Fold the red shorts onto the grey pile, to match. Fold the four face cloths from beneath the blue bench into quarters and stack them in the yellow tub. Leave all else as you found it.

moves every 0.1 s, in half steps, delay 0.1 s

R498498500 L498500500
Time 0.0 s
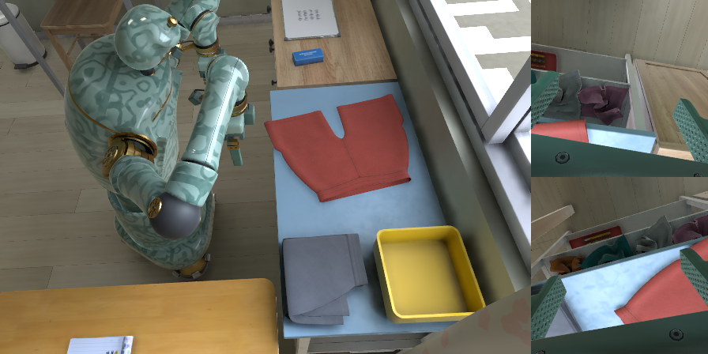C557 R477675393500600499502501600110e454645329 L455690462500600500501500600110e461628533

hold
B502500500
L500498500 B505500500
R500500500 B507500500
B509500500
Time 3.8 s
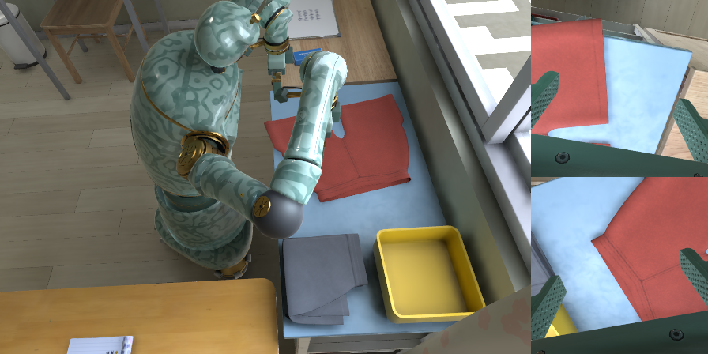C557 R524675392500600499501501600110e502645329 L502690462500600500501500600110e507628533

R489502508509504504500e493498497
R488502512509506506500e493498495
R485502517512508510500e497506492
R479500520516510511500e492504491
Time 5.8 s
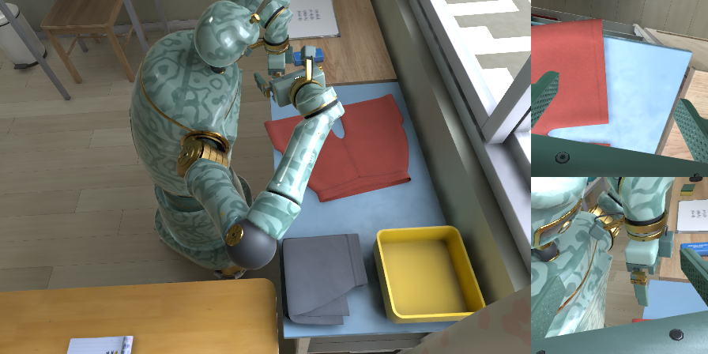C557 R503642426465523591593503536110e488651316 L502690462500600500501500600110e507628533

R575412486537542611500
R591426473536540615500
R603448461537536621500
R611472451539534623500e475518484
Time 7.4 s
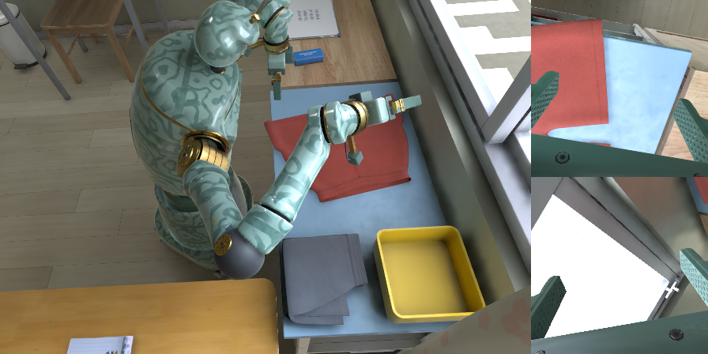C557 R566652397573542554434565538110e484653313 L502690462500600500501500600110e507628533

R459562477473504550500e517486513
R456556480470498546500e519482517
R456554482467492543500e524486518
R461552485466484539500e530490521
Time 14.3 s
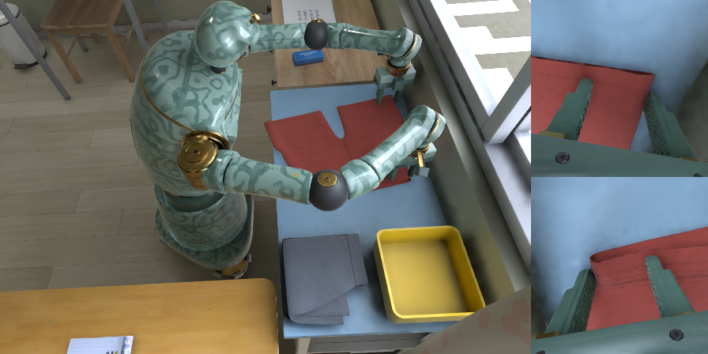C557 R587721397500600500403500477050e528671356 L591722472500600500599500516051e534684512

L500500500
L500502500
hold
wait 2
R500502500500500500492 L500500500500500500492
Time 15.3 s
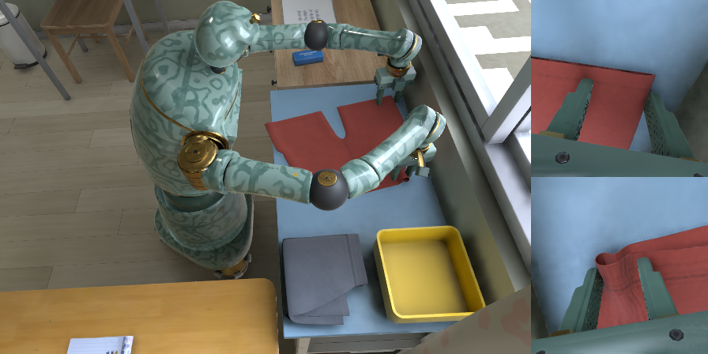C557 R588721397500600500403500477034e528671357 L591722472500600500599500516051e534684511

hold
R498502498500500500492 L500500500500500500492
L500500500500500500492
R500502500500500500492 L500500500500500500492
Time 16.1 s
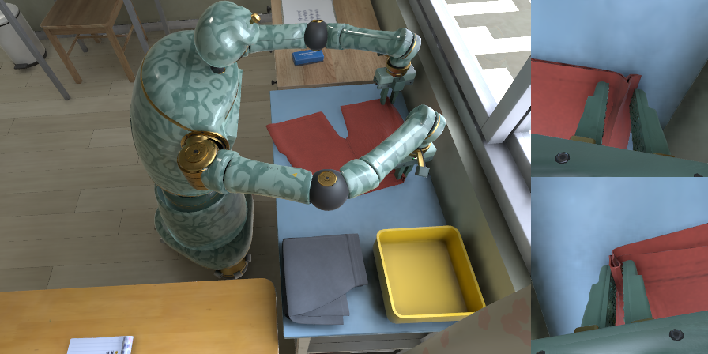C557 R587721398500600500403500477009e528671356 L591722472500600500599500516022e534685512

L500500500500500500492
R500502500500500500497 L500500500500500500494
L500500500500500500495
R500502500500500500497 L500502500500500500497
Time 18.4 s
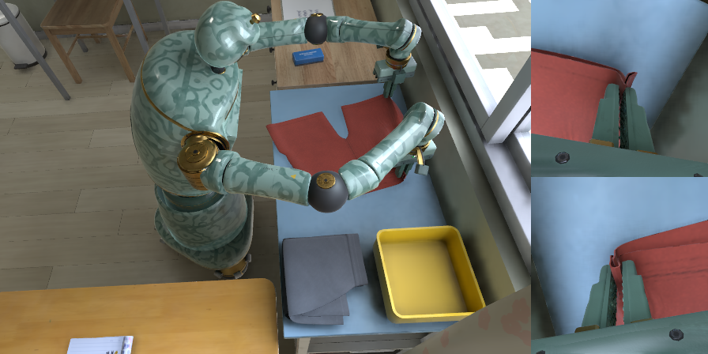C557 R587718397503600501403503476008e527670354 L590713471503600500599497517004e534680513

R493482497501500496500 L487460498501498496500
R494482499501500496500 L487460496501500496500
R493482497501498496500 L485462497501500496500
R491482498501498496500 L483464497501498496500
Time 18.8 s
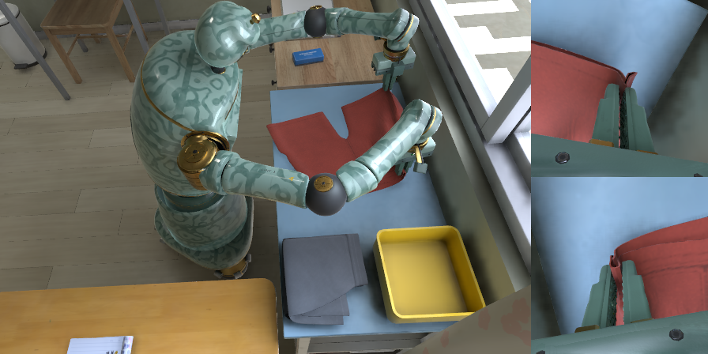C557 R586714397506600502403506476008e526668352 L588705471506600501598494518004e534675515

R491482498 L481464497501498496500
R491482498501500496500 L481464495502498498500
R491484498501500496500 L479466494502498498500
R489486496501498496500 L477468494501498496500
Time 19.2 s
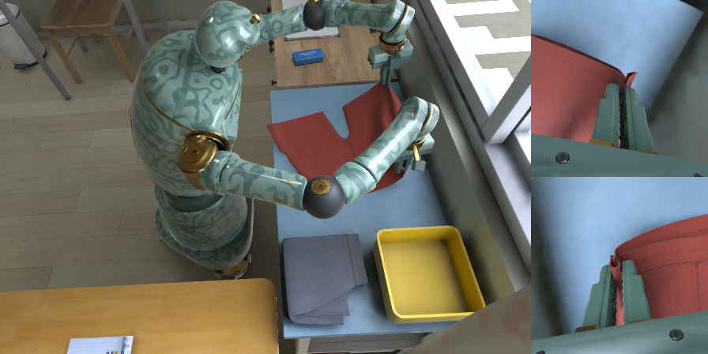C557 R585711396509600503404510475008e525667349 L584698470509600502598491519004e533669517

R487484498501498496500 L475468495501498496500
R487484498 L475466495501498496500
R487484496501500496500 L474468493501498496500
R487486494 L472470493501498496500
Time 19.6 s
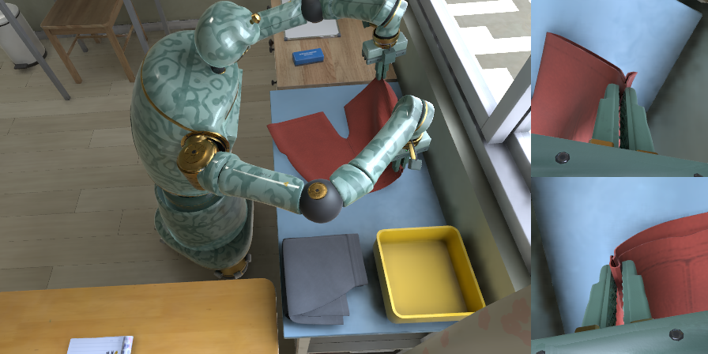C557 R582708396512599504404512474008e523665346 L579692468512599503597488520004e531664519

R487486494501498496500 L470472493
R485488497 L470472493502500498500
R485488497501498496500 L470474491501498496500
R485488495501500496500 L468476492501498496500
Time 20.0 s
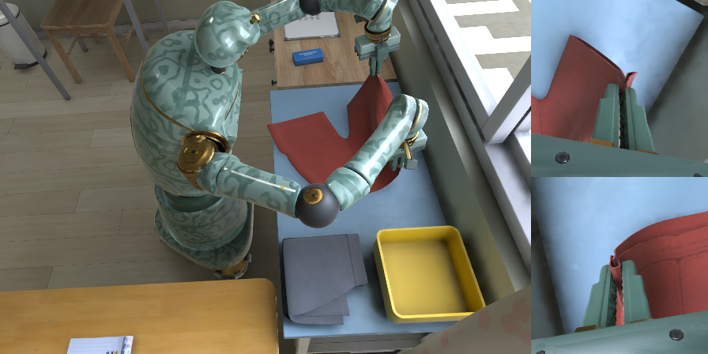C557 R580705395514599505405515473008e521664343 L574686467514599504597485521004e530658521

R485488495501500496500 L466476492501498496500e493482505
R483488495499500496500 L466478492501498496500
R483490495499498496500 L466480490501498496500
R483490495501498496500 L464482490
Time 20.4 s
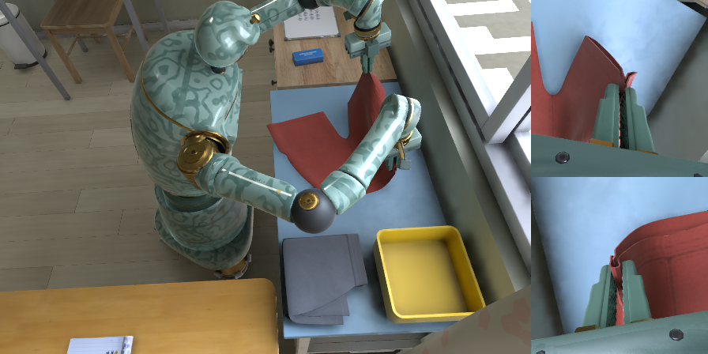C557 R577703394518598505406519473008e519664339 L567682465518598505596482523004e528654522

R483490495 L464482490502500498500
R483492495501500496500 L464482490501498496500
R482492493 L462484491501498496500
R482494493501498496500 L460488491501498496500
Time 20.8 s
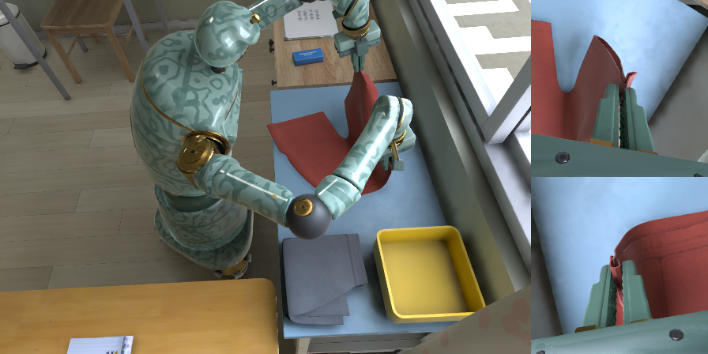C557 R573702393521598507406522473008e516663336 L560678462521598506595479523004e526649523

R482494493 L462490491501498496500
R481496495499500496500 L461490489501498496500
R480494493499500496500 L461490489
R480496493501500496500 L461492489502498498500
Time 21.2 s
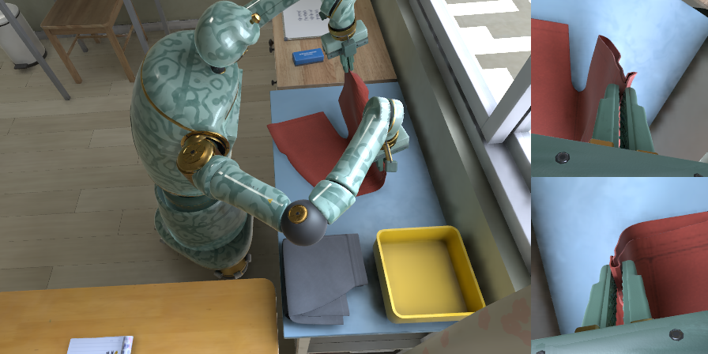C557 R570701392523597507407524472008e514663333 L552677460523597507594476524004e524644523

R480496493501498496500 L462496491503498495500e493486497
R480498493501498496500 L460498491
R481498495 L459498489501500496500
R483500495501500496500 L461500489501498496500
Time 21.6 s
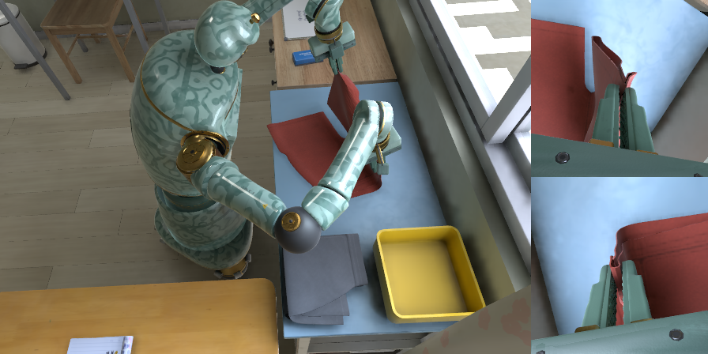C557 R566700390526596509408528471008e511663329 L544676458526596508593473525004e522641522

R482498493 L462502491501498496500
R482500493499500496500 L464502490
R487498496 L475500495500500498500
hold
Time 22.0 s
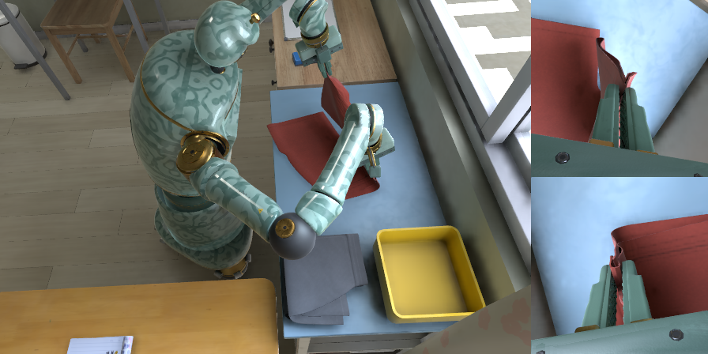C557 R562700389529595509409530471008e508664326 L537676455528596509592470525004e520638521

R500500500500500500500
R500500500
hold
hold
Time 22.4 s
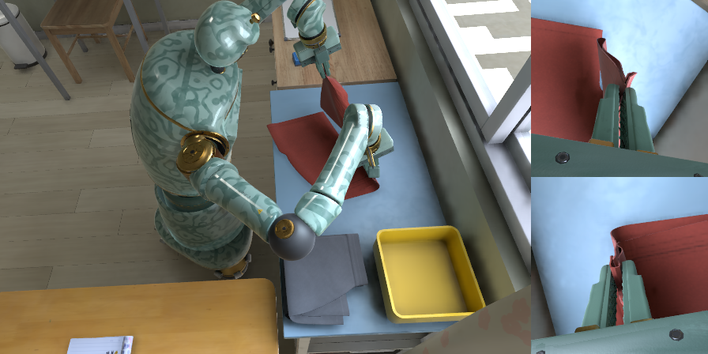C557 R562700389529595509409530471008e507664326 L537677455529595508592470526004e520637521

hold
hold
hold
hold
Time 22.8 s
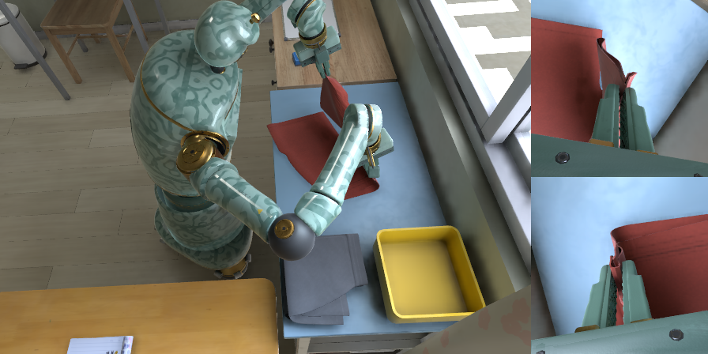C557 R562700389529595509409530471008e507664326 L537677455529595508592470526004e520637521

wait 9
L500498500
R504500499 L502498500 B499500500
R506500499 L504498501 B497500500
R508498499 L506498501 B495500500
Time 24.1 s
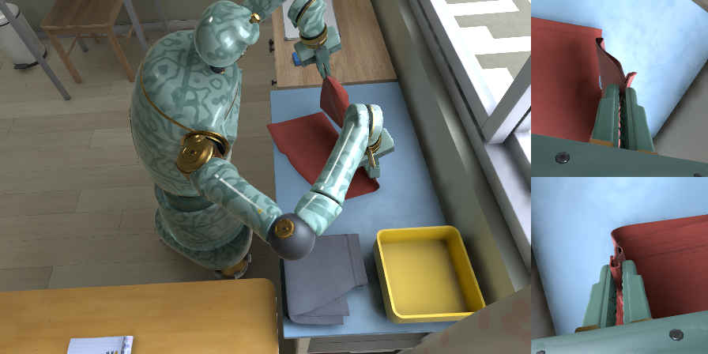C557 R563701389529595509409530471008e507664326 L537677455528595508592470526004e520637521

R510498498 L508496501 B494500500
R514498499 L512498500 B492500500
R518500501 L518498501 B491500500
R518498501 L518498501 B490500500
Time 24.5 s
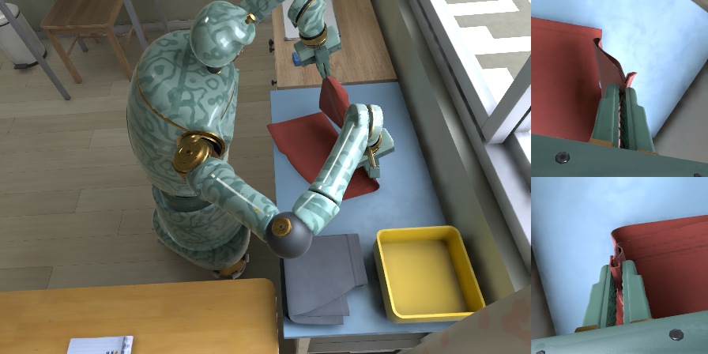C557 R562700389529595509409530471008e506664327 L537677455528596509592470526004e518638521

R522498498 L520498500 B489500500
R524500498 L524498500 B487500500
R526500499 L526498499 B486500500
R526498499 L527498501e511516494 B485500500
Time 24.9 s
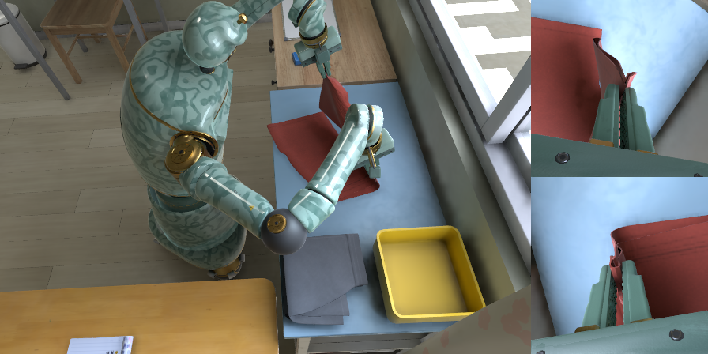C557 R562701389528595509409530471008e504665329 L537676455528596509592470526004e514639520

R528498499 L529498501 B484500500
R530498498 L531498500 B484500500
R532498498 L531498500 B483500501
R534500498 L533498500 B483500501
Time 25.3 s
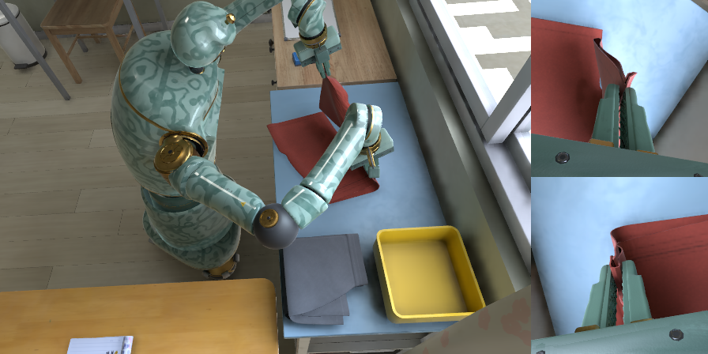C557 R562700389529595509409530471008e500665332 L537676455528596509592470526004e510642519

R533500500 L535498500 B483500500
R532498498 L535496500 B483500500
R534500498 L535498500 B482500500
R532498498 L533496500 B482500500
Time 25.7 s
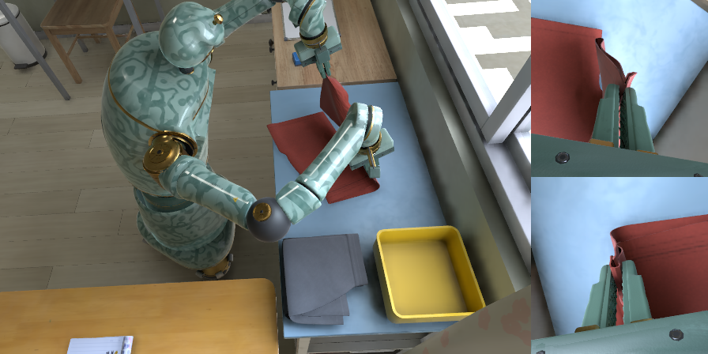C557 R563701389528595509409530471008e496666336 L537677456528596509592471526004e504645517

R531498501 L530496499 B483500500
R530498499 L530498499 B484500500
R530500499 L531498501 B484500500
R528498499 L529498501e510516486 B485500500
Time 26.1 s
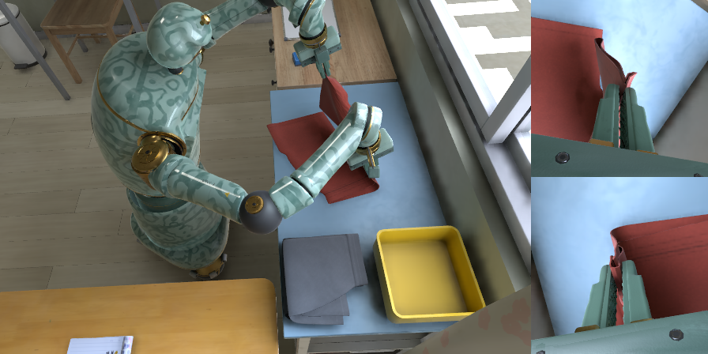C557 R562701389528595509409530471008e492667341 L537677456528596509592471526004e499647515

R526496499 L526496499 B485500500
R526498499 L526498499 B486500500
R524498500 L522496500 B488500500
R520498500 L520498500 B489500500
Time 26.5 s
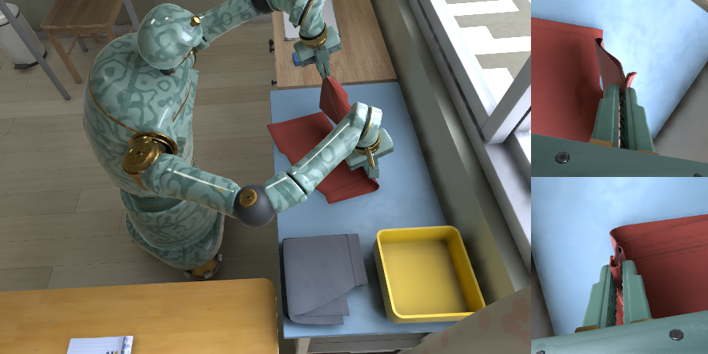C557 R562700390529595509409530471008e489667345 L536676456528596509592470526004e494649512

R518500499 L520500500 B490500500
R514500499 L514498499 B491500500
R512498500 L510496500 B493500500
R510498500 L510498500 B494500500
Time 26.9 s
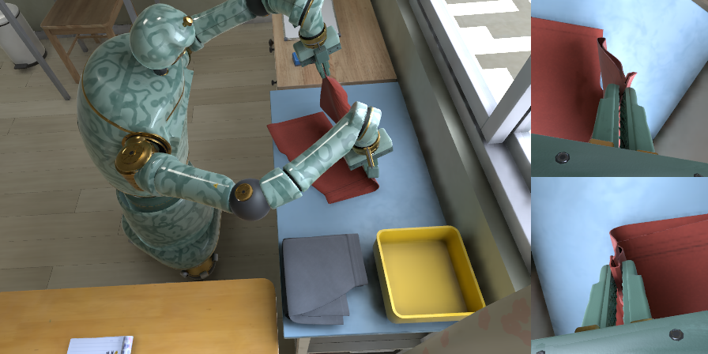C557 R562700390529595509409530471008e486667349 L536676456528595509592470526004e491650510

R508498501 L508498501 B496500500
R504498499
L500498500 B499500500
hold
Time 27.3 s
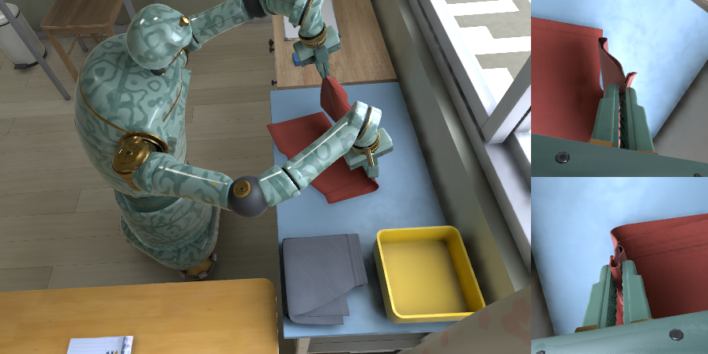C557 R562700390529595509409530471008e485667351 L536676456529595509592470526004e489651509

hold
hold
hold
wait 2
R491500498500500498500 L485502497500500498500
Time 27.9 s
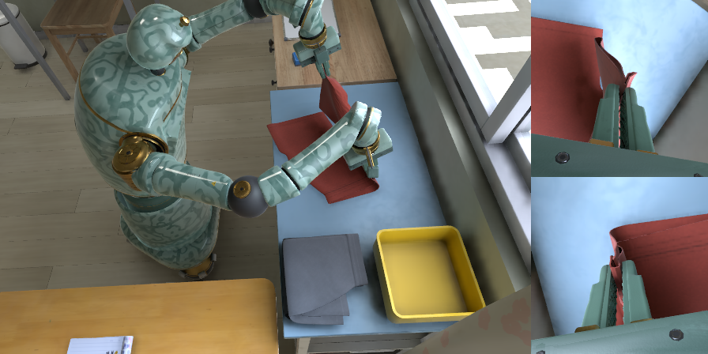C557 R562700390529595509409530471008e485667351 L536677456528595509592470526004e489651509

R485502497499498496500 L472508491501498496500
R483504495501498496500 L463508488501498496500
R482504493 L464508490501498496500
R483504495502498498500 L464512492501498496500
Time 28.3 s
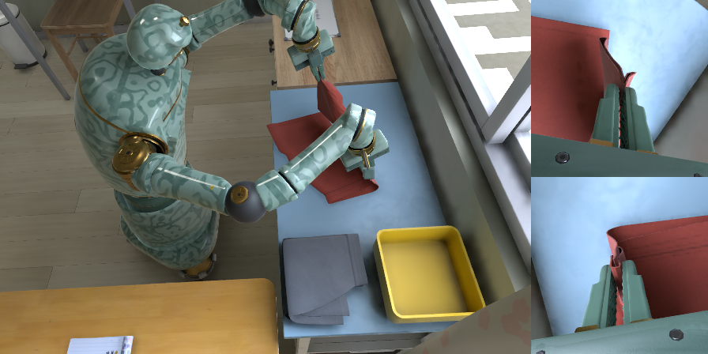C557 R560701389531595510410532471008e484668347 L532678454531595510591468526004e489650511

R483504495499498496500 L464514492501498496500
R483504495499498496500 L464514490
R482506493501500496500 L466514490500498498500
R483506495501500496500 L466516492501498496500
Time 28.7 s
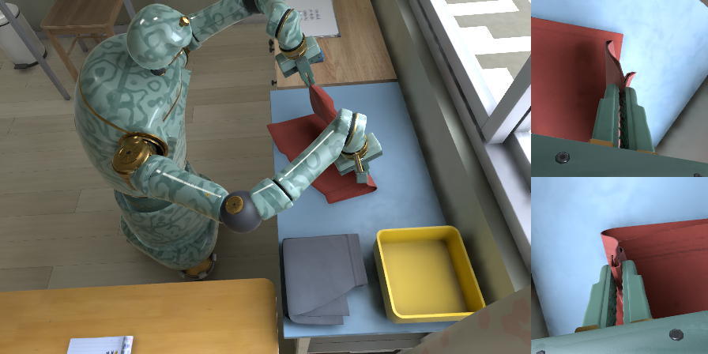C557 R557702388533594510411535470008e481670342 L525681452533594510590465527004e488649513

R483508495501500496500 L466518492501498496500
R485508495501500496500 L468518492501498496500
R485508495501498496500 L470518491e502504498
R487508494 L470520493501498496500e503506495
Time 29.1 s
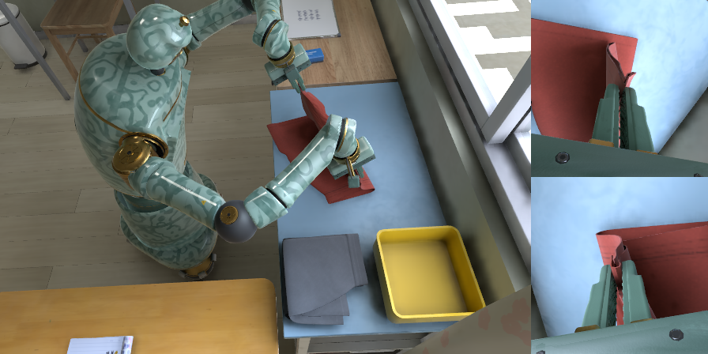C557 R553704387536593512412538470008e478671338 L518685450536593511588462528004e488648513

R485508495499500496500 L470522493
R485512495501500496500 L472526493501498496500
R487510494501498496500 L472524493501498496500
R487510496501498496500 L473524495501498496500
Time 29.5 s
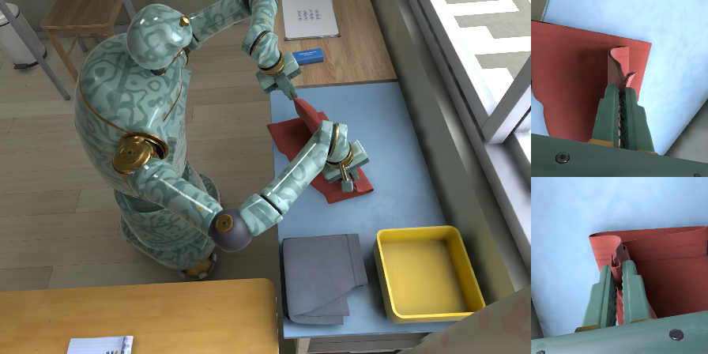C557 R550706386539591512414540469008e476673334 L513690448539591512587460529004e488650512

R489510498499500496500 L477526496
R489512496499500496500 L479528496501500496500
R489512496501500496500 L477530494501498496500
R491512496501500496500 L479530494501498496500
